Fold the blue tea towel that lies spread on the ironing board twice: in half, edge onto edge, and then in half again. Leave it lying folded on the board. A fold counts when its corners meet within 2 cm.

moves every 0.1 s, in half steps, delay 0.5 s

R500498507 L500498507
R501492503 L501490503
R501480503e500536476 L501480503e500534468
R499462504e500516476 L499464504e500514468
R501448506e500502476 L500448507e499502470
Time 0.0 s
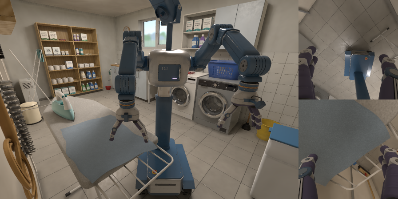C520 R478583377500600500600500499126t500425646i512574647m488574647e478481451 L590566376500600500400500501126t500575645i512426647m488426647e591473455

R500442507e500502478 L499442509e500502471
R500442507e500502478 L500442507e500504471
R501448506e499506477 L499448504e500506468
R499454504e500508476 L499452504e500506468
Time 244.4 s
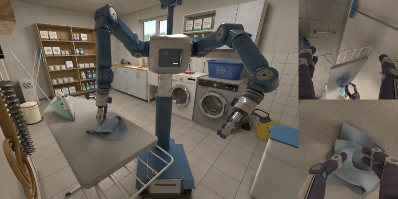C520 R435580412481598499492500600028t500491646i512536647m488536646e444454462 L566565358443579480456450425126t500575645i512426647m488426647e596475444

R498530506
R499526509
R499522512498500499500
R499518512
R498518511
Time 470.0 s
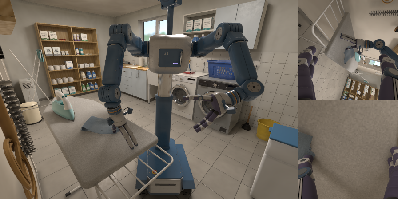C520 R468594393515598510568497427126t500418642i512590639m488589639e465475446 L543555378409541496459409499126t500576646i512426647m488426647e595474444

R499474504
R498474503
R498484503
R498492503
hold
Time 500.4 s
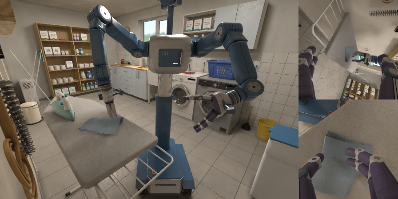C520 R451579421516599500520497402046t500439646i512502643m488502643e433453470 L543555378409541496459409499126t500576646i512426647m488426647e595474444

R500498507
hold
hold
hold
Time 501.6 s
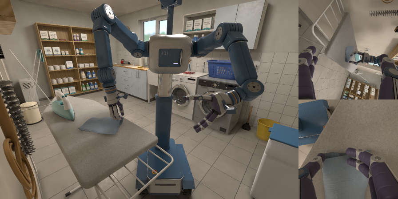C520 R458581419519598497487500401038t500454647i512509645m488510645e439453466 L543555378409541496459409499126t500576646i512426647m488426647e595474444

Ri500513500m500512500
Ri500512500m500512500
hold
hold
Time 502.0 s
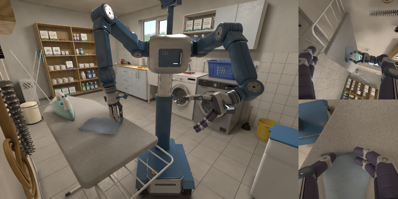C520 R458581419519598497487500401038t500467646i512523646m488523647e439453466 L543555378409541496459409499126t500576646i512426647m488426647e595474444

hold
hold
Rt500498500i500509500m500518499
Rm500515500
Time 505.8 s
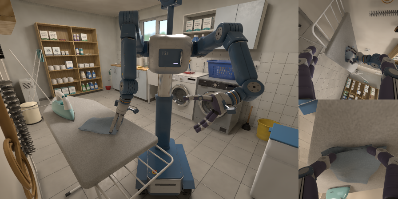C520 R457589422469592523482517403082t500466645i512546647m488584642e475461449 L543555378409541496459409499126t500576646i512426647m488426647e595474444

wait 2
R501500503499504502500
R502504501499506502500
R500506500499506502500
R499506502500506500500
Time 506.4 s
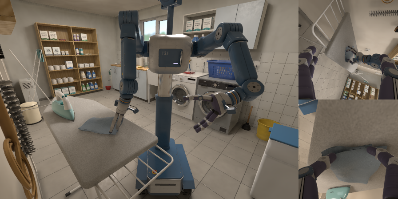C520 R457589422469592523482517403082t500466645i512546647m488584642e475460449 L543555378409541496459409499126t500576646i512426647m488426647e595474444

R501504503
R499504504
R499502504499500502500
hold
hold
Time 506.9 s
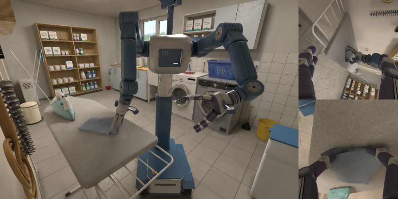C520 R457590421469592523478517404082t500466645i512546647m488584642e475462449 L543555378409541496459409499126t500576646i512426647m488426647e595474444

hold
R498502506496498502500
R500504507493494503500
R501502506494494501500
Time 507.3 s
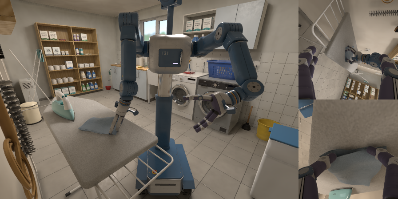C520 R457591421470592524477517404082t500466645i512546646m488584642e475463448 L543555378409541496459409499126t500576646i512426647m488426647e595474444

hold
R498500503
hold
hold
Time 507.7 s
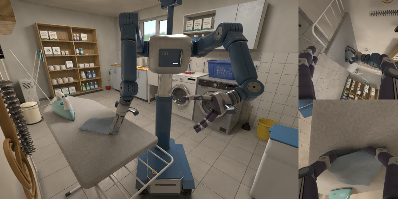C520 R457591422469593522478515404082t500466645i512546646m488584642e476462448 L543555378409541496459409499126t500576646i512426647m488426647e595474444

Rt500487500i500501501
hold
hold
Rt500495500
Ri500502500
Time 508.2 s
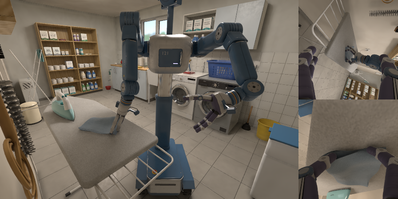C520 R458591422469593519480513403082t500466645i512546646m488584642e476462449 L543555378409541496459409499126t500576646i512426647m488426647e595474444

hold
Rt500501500
Ri500503499
hold
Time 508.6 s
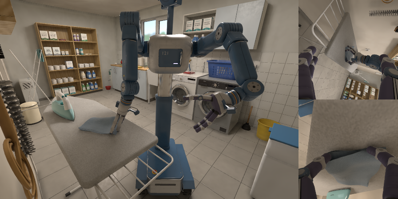C520 R458591422469593519480513403094t500453645i512546647m488584642e476462449 L543555378409541496459409499126t500576646i512426647m488426647e595474444

hold
R497502505497498501500t500501500
R497504505494496501500
R498504506493498503500i500502501
R498504506493498503500i500501502
R497504505493500503500i500500503
R497506505493500503500
R495506507493500503500
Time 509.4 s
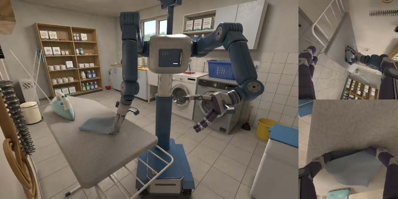C520 R458592422469593518480512403094t500454645i512546646m488584642e476461449 L543555378409541496459409499126t500576646i512426647m488426647e595474444

R495508507493500503500i500501500
R495508507493500503500i500502499
R495508507493500503500i500503497
R495506507i500504497
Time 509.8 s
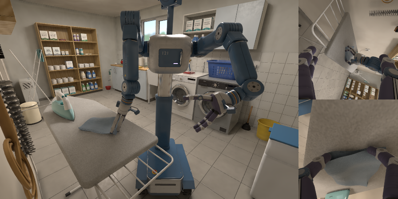C520 R458592422467594513481507402093t500455645i512545647m488584642e477460449 L543555378409540496460409499126t500576646i512426647m488426647e595474444

Ri500504497
Ri500502500
Ri500500501
Ri500499502
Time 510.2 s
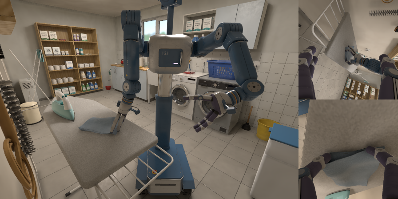C520 R458592422466594507481501402093t500455645i512545647m488584642e478460449 L543555378409541496460409499126t500576646i512426647m488426647e595474444

Ri500498502
Ri500497503
Ri500496503
R495504507499500502500
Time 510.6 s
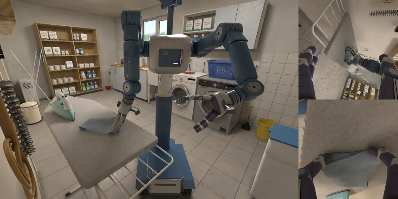C520 R458593422466594507481500402094t500455645i512547646m488584642e478460449 L543555378409541496460409499126t500576646i512426647m488426647e595474444

R494506508496500502500i500496501
R493508510494500501500i500497500
R493508510493500503500i500497498
Ri500500498
R496506509i500502497
R495506507499500502500i500503499
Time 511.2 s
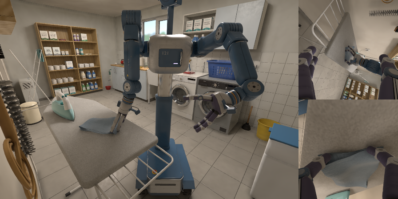C520 R458593422466594505481499402093t500455645i512546648m488584642e478460449 L543555378409540496460409499126t500576646i512426647m488426647e595474444

R495504507i500502500
hold
Rt500490501i500500501
Rt500489501
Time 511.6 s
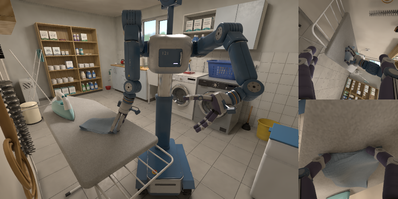C520 R458593422465594502481495402092t500455645i512544646m488584642e478460449 L543555378409540496460409499126t500576646i512426647m488426647e595474444

hold
Rt500487499
Rt500484498
Rt500483497
Rt500489498
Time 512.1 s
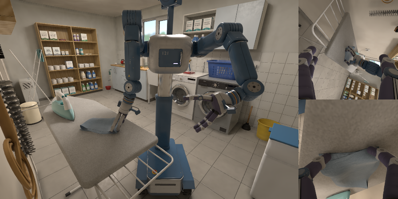C520 R458593422465593502481495402094t500454645i512546646m488584642e479460449 L543555378409540496460409499126t500576646i512426647m488426647e595474444

Rt500499500
Rt500506501
Rt500508502
hold
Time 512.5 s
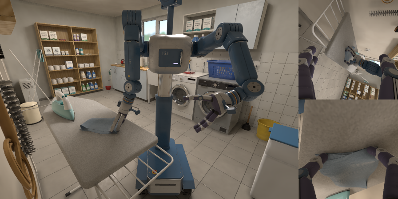C520 R457593422465593502481495402105t500443645i512546646m488584642e478460449 L543555378409541496460409499126t500576646i512426647m488426647e595474444

Rt500507501
Rt500512501
hold
Rt500513501
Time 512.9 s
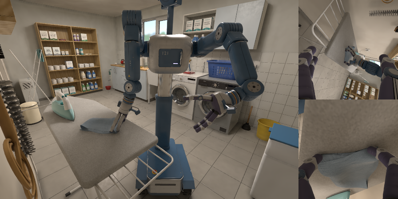C520 R458593423465593502481495402111t500438644i512547646m488584642e479460449 L543555378409541496460409499126t500576646i512426647m488426647e595474444

R494506505497498501500t500514501
R494506505497496501500t500513500
R495506504497494501500
Rt500509499
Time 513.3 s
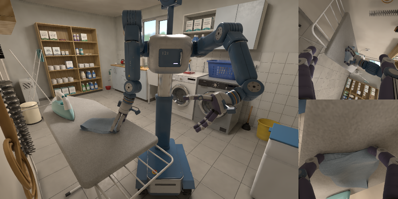C520 R458593423465593502481495402106t500443645i512547646m488584642e479460449 L543555378409540496460409499126t500576646i512426647m488426647e595474444

Rt500504499
Rt500499499
R497506505t500493500
Rt500487500i500498501
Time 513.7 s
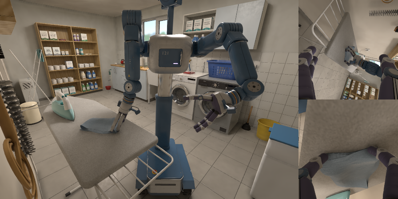C520 R457593423465593502483496402097t500452645i512547646m488584642e478460449 L543555378409540496460409499126t500576646i512426647m488426647e595474444

Rt500486501
Rt500494501i500500501
Rt500499502
Rt500502502i500503500
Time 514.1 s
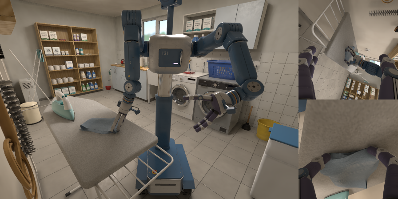C520 R457593423465594501484495401095t500453644i512546646m488584642e478460449 L543555378409541496459409499126t500576646i512426647m488426647e595474444

Rt500505503i500503500
R495508507t500505503i500501500
Rt500503503
Rt500499502i500499500
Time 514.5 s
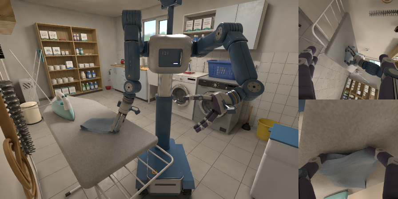C520 R457593422465593501484495401101t500446645i512545647m488584642e478460449 L543555378409540496460409499126t500576646i512426647m488426647e595474444

Rt500494500
Rt500487498
Rt500482496
Rt500479494
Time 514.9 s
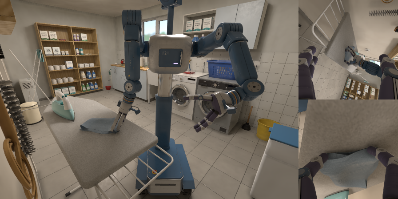C520 R458593423465593502483496401100t500449647i512547647m488584642e478460449 L543555378409540496460409499126t500576646i512426647m488426647e595474444

Rt500479493
Rt500488497
Rt500500501i500499500
Rt500506504i500498500
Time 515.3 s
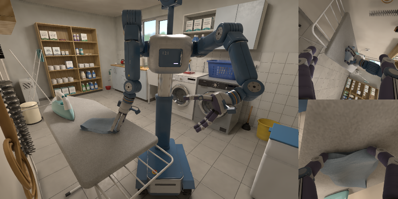C520 R457593422465594502483496401102t500446648i512546647m488584642e478460449 L543555378409540496460409499126t500576646i512426647m488426647e595474444

Rt500508503i500496500
Rt500509503i500495500
Ri500494500
Rt500508502i500493501
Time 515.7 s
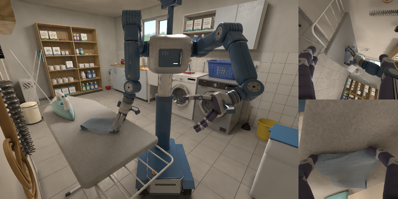C520 R457593423465594500484494402123t500425642i512547647m488584642e478460449 L543555378409541496459409499126t500576646i512426647m488426647e595474444

Ri500493501
hold
Ri500494501
hold
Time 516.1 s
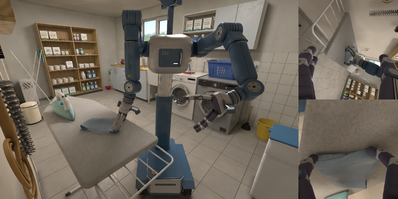C520 R457593423465594501484495401120t500428644i512547646m488584642e478460449 L543555378409540496460409499126t500576646i512426647m488426647e595474444

R495500507i500495501
R495492507t500504501i500496500
R495482507i500499500
R495476507t500498500i500503499
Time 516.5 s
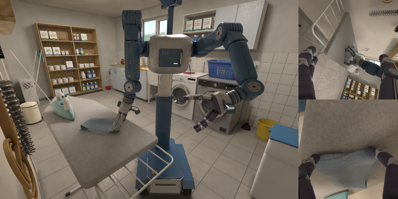C520 R457593423465594501484495401116t500431644i512545647m488584642e478460449 L543555378409540496460409499126t500576646i512426647m488426647e595474444

R497474508t500496500
R497474508t500496500
R498476506t500497500i500502500
R497476505
R497482505
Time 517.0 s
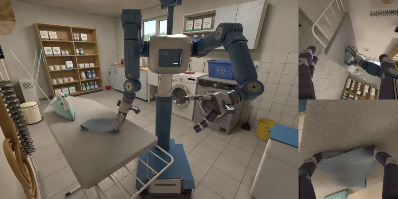C520 R457591422465594501484495401111t500435645i512542647m488584642e478457451 L543555378409541496459409499126t500576646i512426647m488426647e595474444

hold
R497498508
hold
hold
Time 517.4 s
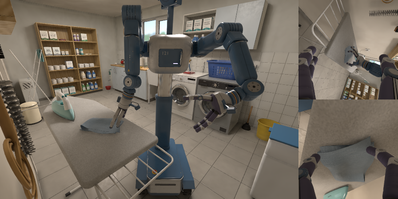C520 R457586423465594501484494401117t500431645i512545647m488584642e478453453 L543555378409541496459409499126t500576646i512426647m488426647e595474444

R497500505
hold
R498500503
hold
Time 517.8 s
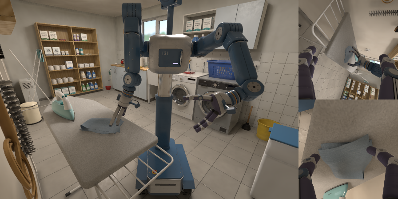C520 R457584423465594501484495401118t500430645i512546647m488584642e478452454 L543555378409541496459409499126t500576646i512426647m488426647e595474444

hold
R495500507498498499500
R488496511501486496500
R480490515501472491500
R475488519502464487500
R472488520502462487500
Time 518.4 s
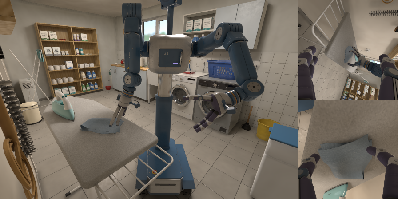C520 R457584422465594501484495401118t500430645i512546647m488584642e478452454 L543555378409541496459409499126t500576646i512426647m488426647e595474444

R474488521503462488500
R475488519503464488500
R476488520503464488500
R475488522503464488500
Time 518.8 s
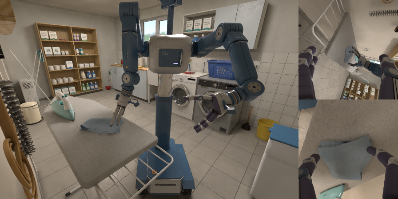C520 R456583423469595497497496400118t500430645i512546647m488584642e469449456 L543555378409540496460409499126t500576646i512426647m488426647e595474444

R474488524503464488500
R473490525504464491500
R475492529506462492500
R477494530506462495500
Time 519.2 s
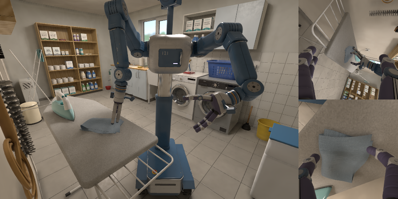C520 R452580425481598492523497403118t500430645i512546647m488584642e450447463 L543555378409540496460409499126t500576646i512426647m488426647e595474444

R479496531507462497500
R480498533507462500500
R480498533507462500500
R479498534507462500500
